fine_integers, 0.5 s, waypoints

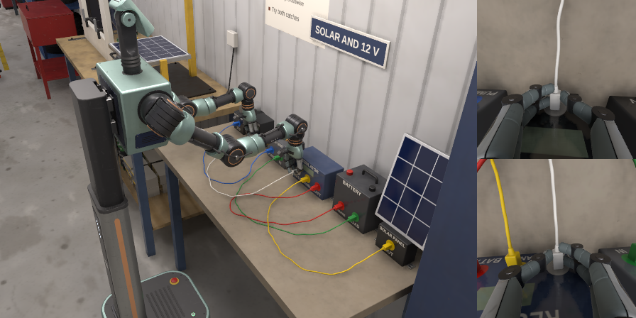R 640 -161 918, 7 6 -100, -1 100 6, 8, tips 0 -12 144, 12 10 146, -12 15 146. L 638 205 918, 6 -5 -100, 2 100 -5, 8, tips 0 12 144, 12 -11 146, -12 -15 146. Base. Camera -341 -1454 1964, 41 75 -52, 87 -48 -1
63954,-16082,91815,-182,30743,965,751,0,-1196,14403,1151,1039,14567,-1152,1491,14590,63803,20518,91839,257,30805,-797,759,0,1211,14415,1151,-1051,14554,-1151,-1466,14595,0,0,0

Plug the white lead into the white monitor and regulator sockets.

63514,-16136,91725,-165,30616,962,0,0,1141,13104,1151,-829,13699,-1152,-445,13731,63354,20574,91859,231,30688,-781,0,0,-1145,13140,1152,868,13710,-1151,395,13818,111,5,1
